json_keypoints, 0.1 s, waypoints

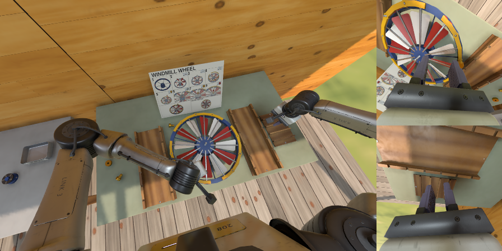R 356 -508 193, 0 1 -100, 95 32 1, 22. L 222 -53 223, 3 -28 -96, -26 93 -28, 46. Base. Head -15 69. Camera 214 -14 800, 35 -9 -93, -26 -97 0
{"right": {"points": [355.6, -509.4, 312.9, 336.1, -515.3, 192.8, 375.9, -501.6, 193.0]}, "left": {"points": [217.9, -19.1, 338.5, 213.2, -22.2, 214.2, 230.1, -82.9, 232.3]}, "base": [0.0, 0.0, 0.000], "head": [-0.261, 1.199]}

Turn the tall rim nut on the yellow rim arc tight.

{"right": {"points": [355.1, -509.1, 312.9, 335.5, -515.0, 192.8, 375.3, -501.4, 193.0]}, "left": {"points": [226.8, -10.3, 336.3, 218.1, -3.5, 212.4, 240.5, -63.8, 224.8]}, "base": [-0.5, 0.0, 0.000], "head": [-0.254, 1.190]}
